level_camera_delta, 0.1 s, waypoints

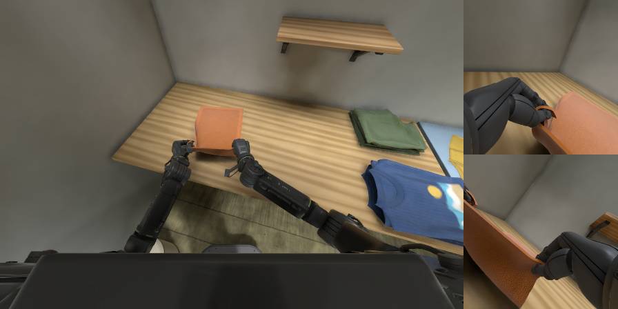R 12 548 421, -19 79 59, -9 -61 79, 0, tips 13 33 105, 18 43 106, 4 40 106, -10 38 103, -23 40 91. L -187 535 433, 41 52 75, 84 9 -53, 0, tips 16 -33 104, 19 -43 106, 2 -40 106, -11 -39 102, -23 -40 92. Base. Head 0 55. Camera 642, 0 82 57, 100 0 0

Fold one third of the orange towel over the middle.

R498515482502498502500t504533483i497480491m500492495r500500500l500500500 L498514483495497495500t501471484i498517492m502509494r500500500l500500500 B500500500
